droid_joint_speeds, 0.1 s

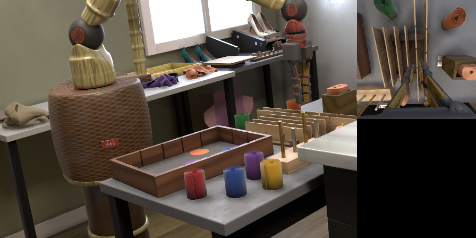R joints -53 42 32 49 0 58 28, 484 601 116, -1 0 -100, -42 91 0, 13. Torso joints 283. Camera 2051 -202 498, -95 24 -23, 27 95 -14

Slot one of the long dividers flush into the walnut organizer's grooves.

[-0.01, -0.01, 0.07, 0.06, 0.00, -0.11, 0.01, 0.90, 0.000]
